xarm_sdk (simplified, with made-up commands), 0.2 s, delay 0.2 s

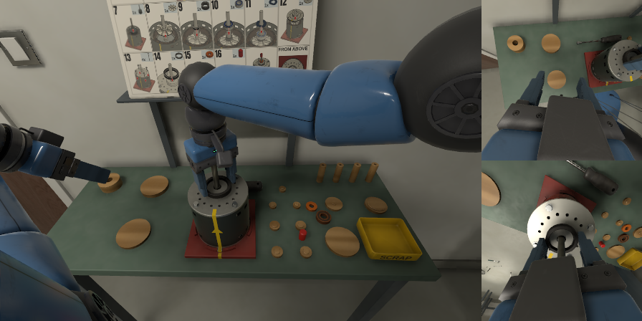R 472 194 953, 0 0 -100, 51 -86 0, 62. L 454 445 1026, 53 -22 -82, -39 -92 0, 66. Base. Camera 105 140 1314, 77 -1 -64, -5 -100 -5
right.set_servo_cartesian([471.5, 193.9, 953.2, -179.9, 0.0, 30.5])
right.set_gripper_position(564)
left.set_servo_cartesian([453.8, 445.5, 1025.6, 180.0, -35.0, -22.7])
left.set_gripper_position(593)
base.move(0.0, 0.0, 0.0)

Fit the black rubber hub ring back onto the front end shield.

right.set_servo_cartesian([471.0, 193.4, 941.5, -179.9, 0.0, 30.5])
right.set_gripper_position(474)
left.set_servo_cartesian([453.9, 445.5, 1025.6, 180.0, -35.0, -22.7])
base.move(0.2, 0.2, 0.0)
